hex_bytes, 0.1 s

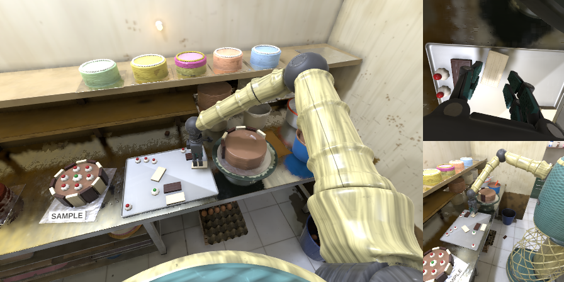R -72 757 659, 2 100 1, 2 1 -100, 55. Base. Camera 1641, 0 69 73, 100 0 0

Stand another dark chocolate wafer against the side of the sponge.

8398C179980A7F17E45A5800800800
